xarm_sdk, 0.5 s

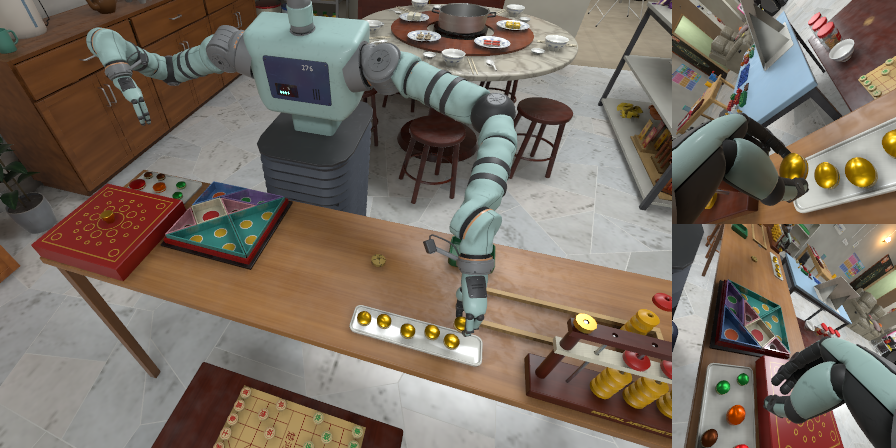R 298 -403 221, -1 0 -100, 63 77 -1, 12, tips 13 27 104, 18 52 105, 3 52 105. L 592 530 82, 0 0 -100, -93 -37 0, 16, tips 13 -19 104, 13 -59 105, 5 -37 55. Base. Camera 1030 419 727, -68 -23 -70, -32 95 -1
right.set_servo_cartesian([298.2, -402.6, 221.2, -179.6, -0.4, 140.8])
right.set_gripper_position(126)
right.move_thumb(12.6, 27.1, 104.2)
right.move_index(17.7, 51.6, 105.4)
right.move_middle(3.1, 51.5, 105.2)
left.set_servo_cartesian([591.5, 530.4, 81.7, -179.9, 0.2, -68.6])
left.set_gripper_position(166)
left.move_thumb(12.8, -19.4, 104.4)
left.move_index(13.2, -58.7, 105.0)
left.move_middle(5.3, -36.8, 55.5)
base.move(0.0, 0.0, 0.0)

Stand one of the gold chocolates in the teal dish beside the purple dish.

right.set_servo_cartesian([298.3, -402.7, 221.2, -179.7, -0.4, 140.8])
right.set_gripper_position(128)
right.move_thumb(12.6, 27.4, 104.3)
right.move_index(17.7, 51.4, 105.4)
right.move_middle(3.1, 50.9, 105.1)
left.set_servo_cartesian([564.1, 414.8, 87.1, -180.4, -0.1, -104.9])
left.set_gripper_position(14)
left.move_thumb(13.2, -26.5, 102.9)
left.move_index(13.9, -51.7, 103.6)
left.move_middle(5.3, -36.8, 55.4)
base.move(0.1, -0.1, 0.0)
